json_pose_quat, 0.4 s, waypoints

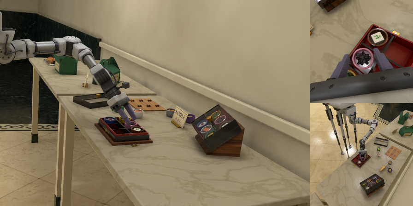R 741 -355 66, 47 -50 -72, -72 -69 0, 61. Base. Camera 99 -1708 543, 47 85 -25, 88 -46 11
{"arm": {"position": [0.741, -0.355, 0.066], "rotation": [0.147, 0.854, -0.365, 0.341], "gripper": 0.061}, "base": [0.000, 0.000, 0.000]}

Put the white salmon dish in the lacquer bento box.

{"arm": {"position": [0.775, -0.301, 0.087], "rotation": [0.137, 0.864, -0.335, 0.349]}}
